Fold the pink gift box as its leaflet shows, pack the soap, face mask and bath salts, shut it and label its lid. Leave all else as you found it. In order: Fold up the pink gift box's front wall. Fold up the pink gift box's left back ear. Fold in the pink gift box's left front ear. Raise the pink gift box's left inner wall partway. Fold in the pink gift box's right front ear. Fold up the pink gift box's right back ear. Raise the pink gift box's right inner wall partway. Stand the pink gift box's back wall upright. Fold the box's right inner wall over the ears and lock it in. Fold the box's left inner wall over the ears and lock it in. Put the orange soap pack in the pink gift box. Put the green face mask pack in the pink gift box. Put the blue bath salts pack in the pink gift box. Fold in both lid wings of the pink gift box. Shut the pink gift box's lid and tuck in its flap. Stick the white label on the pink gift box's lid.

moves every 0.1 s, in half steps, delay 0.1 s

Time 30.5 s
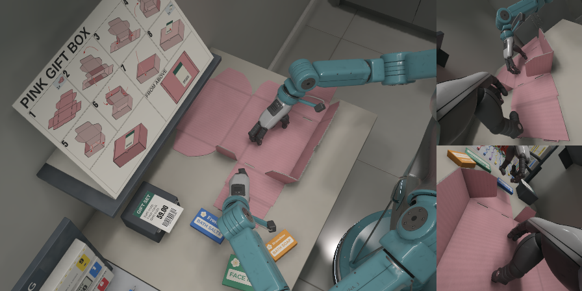C562 R521843437499600500414499449080t513499624i521592625m504596625e609809467 L496832382495598519499519402027t516482607i516424608m506456574e531782289

L475540479490494506500
L488518492
L496504500498498502500
L498502502
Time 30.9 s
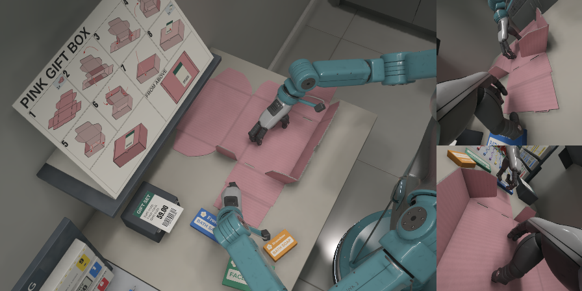C562 R521843437499600500414499449080t513499624i521592625m504596625e609809467 L491840377490599512503512401028t516483607i516423608m506456574e532784289

L498502502500500500500
hold
hold
L508522498
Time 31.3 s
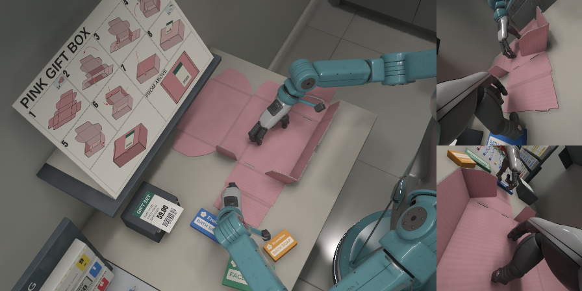C562 R521843437499600500414499449080t513499624i521592625m504596625e609809467 L491840377490599512504512401028t516483607i516423608m506456574e532784289

L518540495
L516538497
L508526502
L504514510
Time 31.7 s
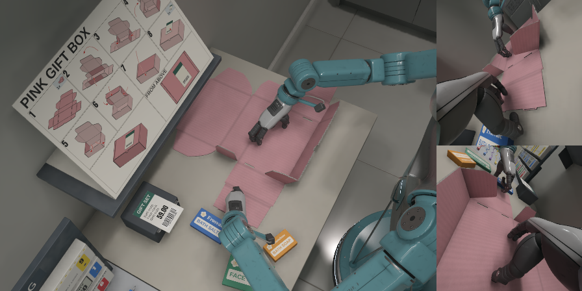C562 R521843437499600500414499449080t513499624i521592625m504596625e609809467 L494846376490599512503512401028t516483607i516423608m506456574e533785288

L505506514500500500500
L507504516
L507504514498500502500
L507496514490502506500
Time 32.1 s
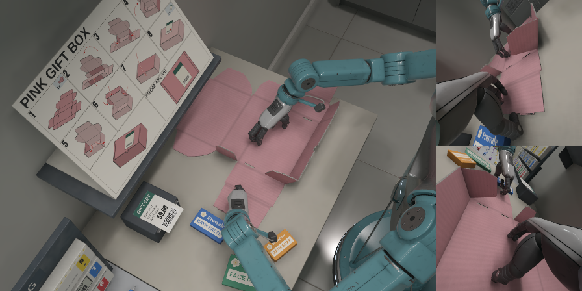C562 R521843437499600500414499449080t513499624i521592625m504596625e609809467 L495847378489599512504512401029t515484607i516423608m506456574e533786289

L505486514482502509500
L505478516473500515500t503498499
L507476516469498519500t503497498
L509474520467498521500t504497498
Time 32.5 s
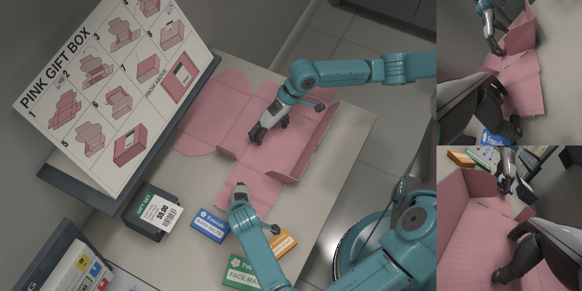C562 R521843437498600500414499449080t513498624i521592625m504595625e609809467 L495845379482598499502499400031t513485608i516423608m506456574e531785292

L511476522465500521500t504496497
L513480525465500519500e474500557
L511484524471498515500t505496497
L504494510500500500500t505496497
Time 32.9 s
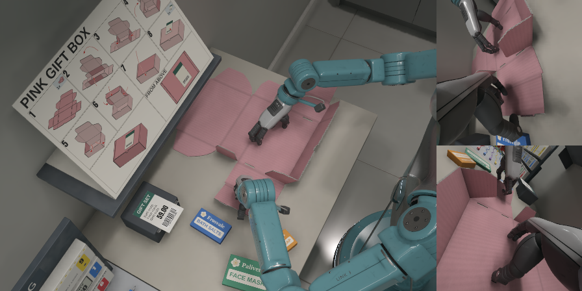C562 R521843437498600500414499449080t513498624i521592625m504595625e609809467 L496839381468591474504474403030t514485608i516423608m506456574e526785301

L496506494529500483500
L491514484543500474500t504496497
L489514482547500472500t504497497
L487512479547500472500t504499498
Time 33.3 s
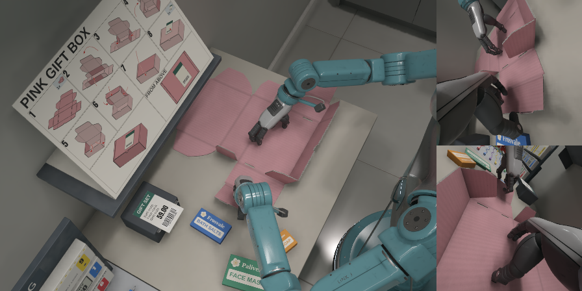C562 R521843437498600500414499449080t513498624i521592625m504595625e609809467 L496839380475596486502486401027t516482606i516423608m506456574e528784295

L483514479545498474500
L483530485529496485500t500502500
L490544494t497504501
L504532508
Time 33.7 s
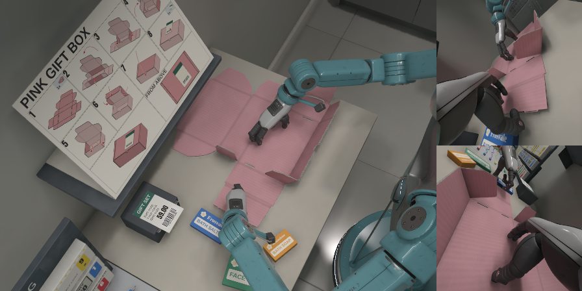C562 R521843437499600500414499449080t513499624i521592625m504596625e609809467 L494843377491598515503515401025t520479605i516423608m506456574e533784287

L507510518500500500500
L509496522506502492500t499501501
L505488520513504484500
L501470524509510486500
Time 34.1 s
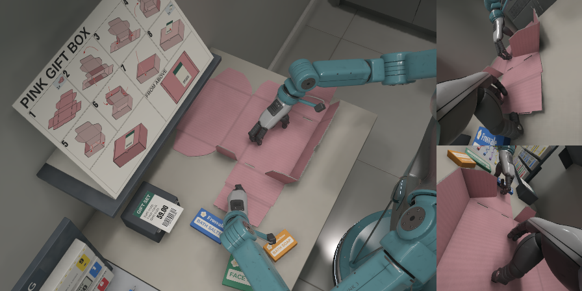C562 R521843437499600500414499449080t513499624i521592625m504596625e609809467 L495847379493598517503518402029t516484607i516423608m506456574e534786289

L497450530502514492500t501499499
L503434538500516496500t501498499
L512428543500514498500t501497499e475478519
L520426547500514500500t501497499e475476521
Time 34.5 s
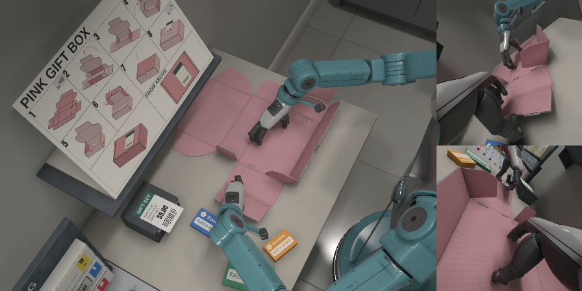C562 R521843437498600500414499449080t513498624i521592625m504595625e609809467 L495837383501598521496521402030t516485607i516423608m506456574e531785292

L526430549500514500500
L532434555500514500500t500497499
L536442561500514498500t500498499
L539454570500514498500
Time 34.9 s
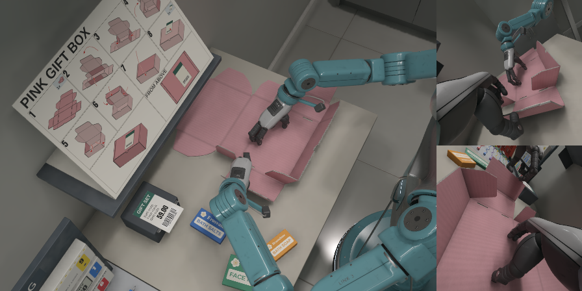C562 R521843437499600500414499449080t513498624i521592625m504596625e609809467 L501822393503598521486521403028t516483607i516423608m506456574e526781298

L543466574500514500500
L539478568500514500500
L534490559500512500500
L530496551500510500500t500501500
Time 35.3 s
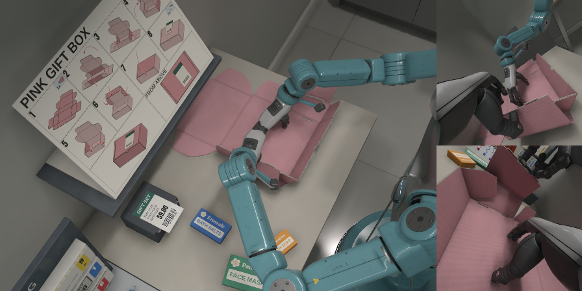C562 R521843437499600500414499449080t513498624i521592625m504596625e609809467 L510813408505598520476521405027t516481606i516423608m506456574e522782309

L526496543500508500500
L515482529500506500500
R508528502 L505470514t499504502i499498501e489480514
R508502502 L506476512490498502500t499506504i499496504
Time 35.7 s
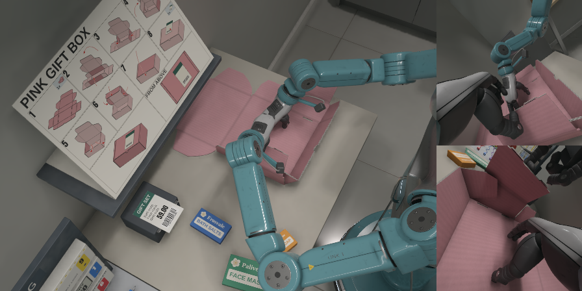C562 R521843437499600500414499449080t513498624i521592625m504596625e609809467 L516811416506598519470520407027t516482606i516423608m506456574e520782318

R512472504i500502500 L509496518478494505500t499504502i499498501
R520446511496500504500 L511520524474492509500t499506508i499494508
R531434521494500510500t500499500i500502500 L511542522476494509500t500503505i500497504
R553442534491502514500t500495500i500505500m500503500 L505556516484496505500t500505509i500492511
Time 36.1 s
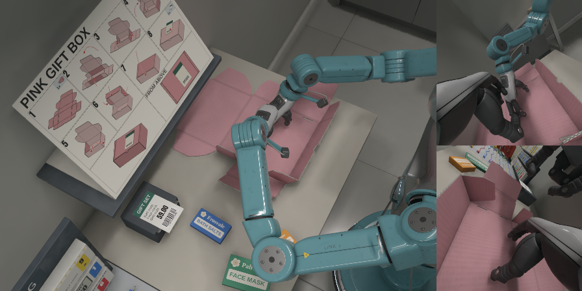C562 R523837439498600499414498449080t515500624i521594625m504596625e610808469 L517810420502600507472507404035t515488610i515419611m506456574e517777325

R566448545489502518500t500498500i500502500m500501500 L500560510i500498503
R576452549487500520500t500493500i500506500m500506500 L498564506t500504507i500494509
R578454551487500520500t500498500i500502500m500502500 L498562506t500502504i500499502
R578460545487502522500t500493499i500506499m500507500 L498558506t500506505i501494505
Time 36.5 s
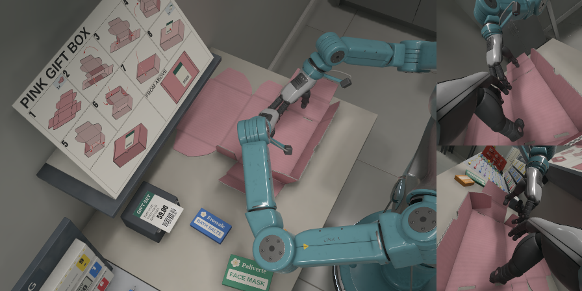C562 R536825447486599492415484450087t515496624i521598625m504598625e626810478 L517822422500600500474500403044t515493619i515413621m506456574e519781329

R579468535487502524500t500495499i500505499m500506500 L498552506t500506503i501496502
R577486515485502525500t500495499 L500534504
R576502497485502525500e627510475 Lt501503500
R573514483485504527500e626510459 Lt500501500
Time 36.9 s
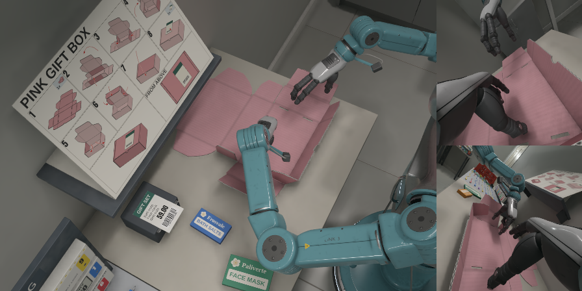C562 R552818454469593483419464454096t515489623i521606624m504605625e650810483 L517832423500600500474500403053t515499624i515406625m506456574e521785330

R565520478487504526500e614502454 Lt500501500
R541516486491502514500
R514506495496502504500
hold
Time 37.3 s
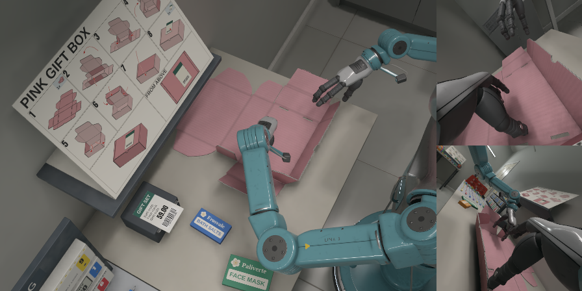C562 R564820450453585476425447460096t515488623i521606624m504606625e672811475 L517832423500600500474500403054t515501624i516406626m506456574e521785330

hold
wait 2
L500500500
L500498500
hold
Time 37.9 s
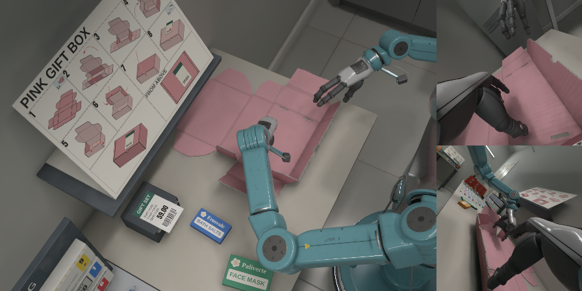C562 R564821450453585475425447461096t515488623i521606624m504606625e673811475 L517832423500600500474500403055t515501624i516406626m506456574e521785330

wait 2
Li500499500m500500501
Lt500503500i501496500m500499511
Lt500507500i503492500m499491532
Lt500510499i505491499m498463547
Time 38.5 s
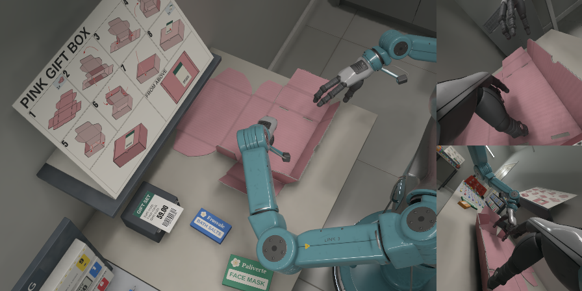C562 R564821450453585475425447461096t515488623i521606624m504606625e673811475 L517832423500600500474500403057t515502624i516403626m506457580e521785330

Lt500508499i505493499m498441539
Lt500505499m499446520
Lm500472503
Lm500488499
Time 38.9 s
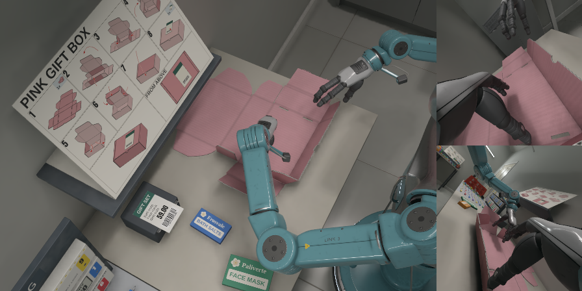C562 R564821450453585475425447461096t515488623i521606624m504606625e673811475 L517832423500600500474500403096t515512623i521395625m504400626e521785330

hold
Rm500499500
Ri498500500m500485500 Lm500499500
Ri496500500m501453485
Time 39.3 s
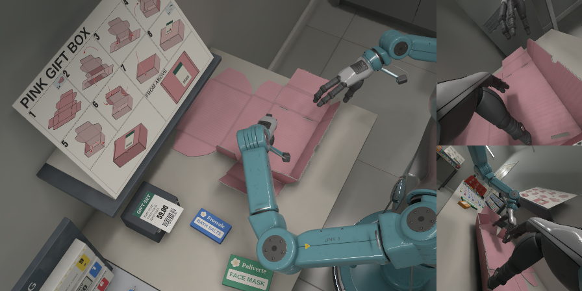C562 R564821450453585475425447461096t515488623i521606624m504605625e673811475 L517832423500600500474500403096t515512623i521395624m504394625e521785330

Ri495500500m502445465
Rm502456453
Rm502481463
Rm501494481
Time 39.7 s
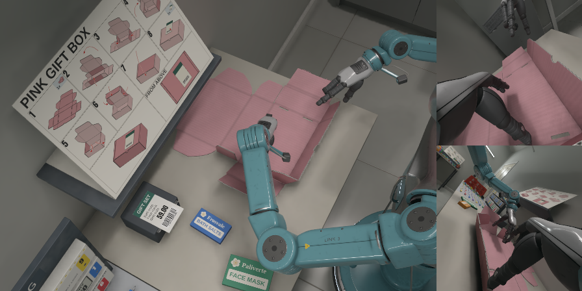C562 R564821450453585475425447461072t515488623i516604624m506546586e673811475 L517832423500600500474500403096t515512623i521395624m504394625e521785330

Ri499502499
hold
Rm500500499 L500510500
L500530500
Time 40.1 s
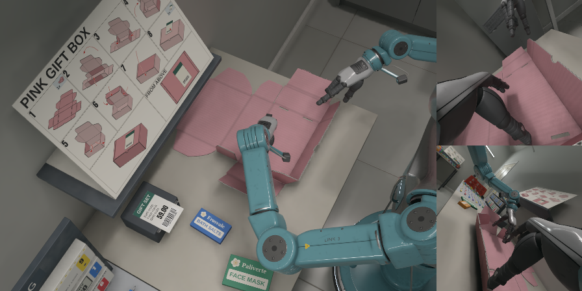C562 R564821450453585475425447461070t515488623i515603625m506543575e673811475 L517832423500600500474500403096t515512623i521395624m504394625e521785330

R498510502 L502544500
R492528502 L500546500
R486546501 L500546500
R482560503 L500544500
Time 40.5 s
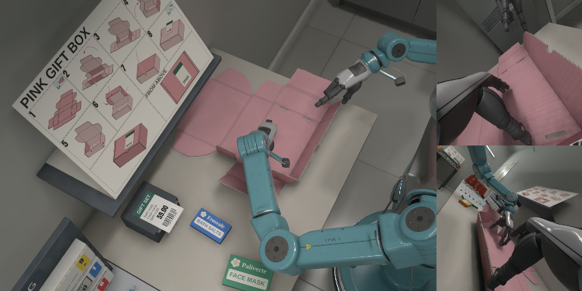C562 R563825450453585475425447461070t515488623i515603625m506544574e672811474 L517841423500600500474500403096t515512623i521395624m504394625e522789331

R478560505500498500500 L502534500
R472546511 L500528496
R459518514500492500500
R447488514500480500500 Lm499497501
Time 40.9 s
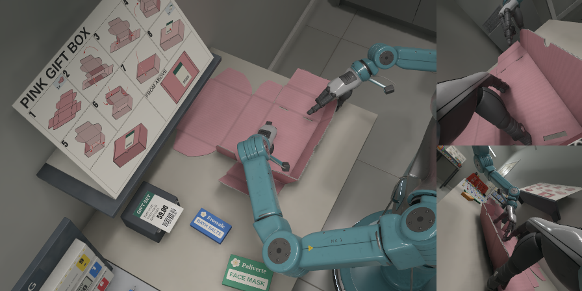C562 R558835452453585474426447459070t515488623i515603625m506544574e669814472 L517844424500600503474503404096t515513623i521395624m505395624e524791331

R438468506500470500500 Lt500498501
R436466490500466500500
R441472472500466500500 Lm499496502
R448482456500468498500 Lm498496502
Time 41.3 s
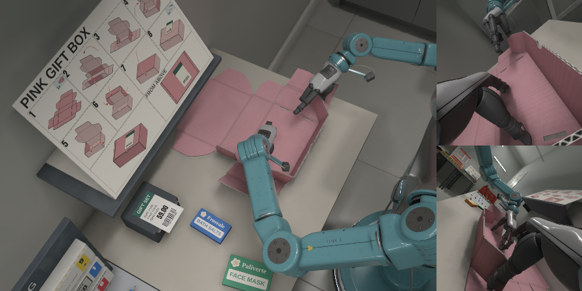C562 R546829450460585465436447444071t515487623i515603625m506544574e651814478 L517844424500600503474503404096t515513623i521395624m505396624e524791331

R460492444500470498500 Lm498495502
R472500437500470500500 Lt500498501m498495501
R486508435500470500500
R500516436500472500500 Lm498494500
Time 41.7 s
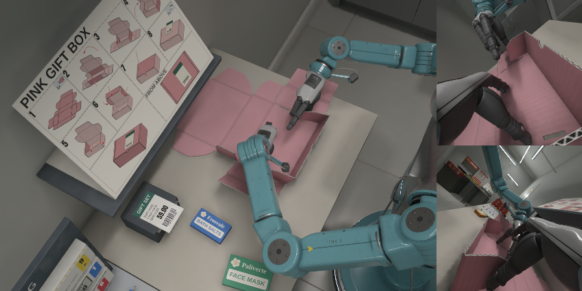C562 R539828437469585457451447431072t515487623i515603625m506544574e634813477 L517843424500600504474504404096t515513623i521395624m505395626e524791330

R508518446500476500500
R511512462500482500500 Lt500498501m497494500
R509490484500488500500 Lm497494500
R502456506t501502501
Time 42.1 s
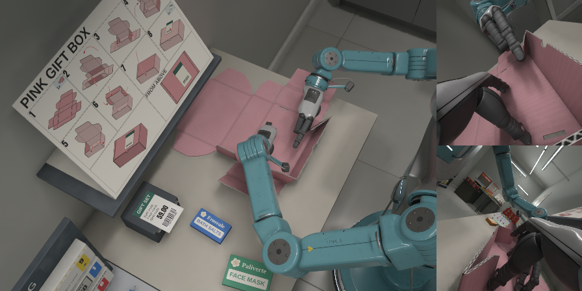C562 R542830427476585453463447424072t515487623i515603625m506544574e629814474 L517843423500600504474503404096t515512623i521395624m505395626e524791330

R495434526t501506502i500494501 Lm497493500
R491430536500504498500t501511502i500488501 Lt501498501
R490446550502512496500t500513501i500489500
R489474566506522492500t500511500
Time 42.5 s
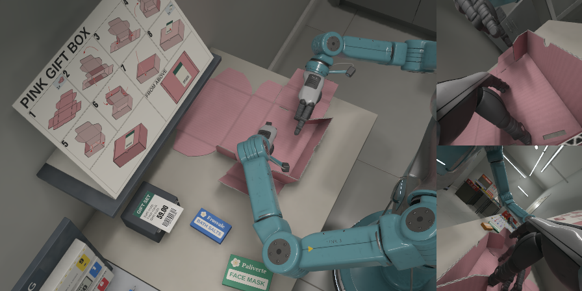C562 R541817432476585454462448424059t515495625i515593627m506544574e626810478 L517843423500600504474503404096t515512623i521395624m504393625e524791330

R491498580510530490500t500508496i500494491
R491510586512536490500t500509491i500489483
R491518586512536490500t501512483i501489483 Lm499498500
R487522582512532490500t500510485i500497492
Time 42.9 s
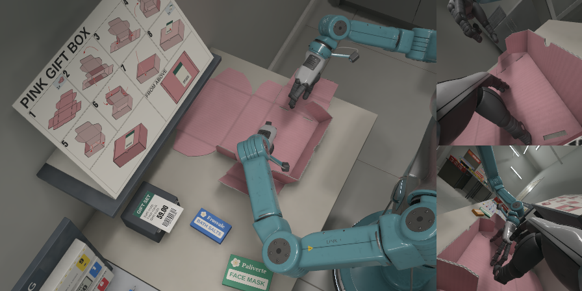C562 R539816449473590466442457431039t516508620i515580614m506544574e630806484 L517844424500600503474503404096t515513623i521395624m503391625e524791331

R481530573514528491500t499504491i500498496 Lt500497501m499499500
R475536565514524491500t499500500i500500499
R474544557514520491500t500504501i501494497m500500498 Lm499500501
R470546553514516491500t500502499i500499500m500499500
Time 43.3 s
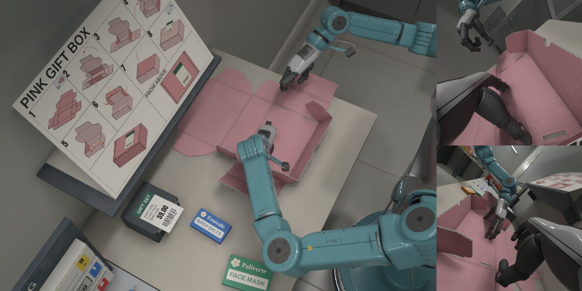C562 R535823465474595481426468440031t515515609i516577608m506544574e632804487 L517844424500600503474503404096t515513623i521395624m503391624e524791331

R468546551514516491500t501506497i501496499m500500498 Lm500501501
R468546549514516493500t501500498i500502501m500500501 Lm500502501
R470546549514516493500i500502500
R468546551514516491500t500498500 Lt500496501m500503502
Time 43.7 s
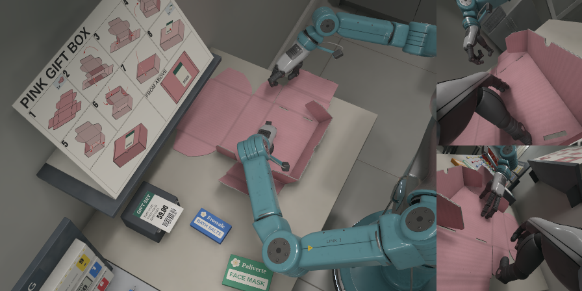C562 R529833476479597494418479447026t516519607i517575607m506544573e627803487 L517844424500600503474503403096t515513623i521395624m504391624e524791331

R472542545512514490500
R479532533510510494500 Lm500503502
R487520520506506496500 Lm500504502
R494508510 Lt500495502
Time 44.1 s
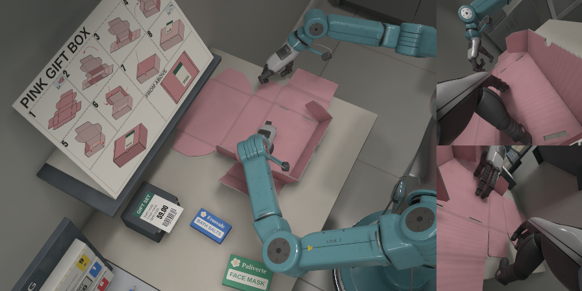C562 R524841485484599503413487453028t516517607i516577607m506544574e622802486 L517844424500600503474503403096t515513623i521395624m504391625e524791331

Lm500505502
hold
Lt500494502m500506502
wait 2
R496504500 Lm500507503
Lt500494502
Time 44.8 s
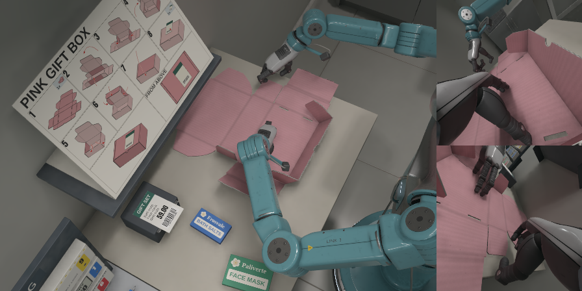C562 R524841485484599504412488453028t516517607i516577607m506544574e621801485 L517844424500600503474503403096t515513623i521395624m504392625e524791331

hold
Lm500508502
Lt500493502
R498504502
R498520500 Lm500508502
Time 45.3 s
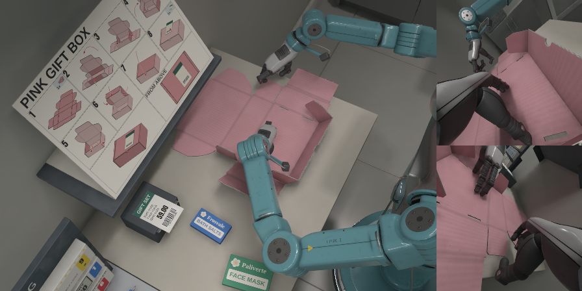C562 R524841485484599504412488453028t516517607i516577607m506544574e621801485 L517843424500600503474503403096t515513623i521395624m504392625e524791331

R496538498 Lm500509502
R494536496
R494524496
R492512492 Lm501510502
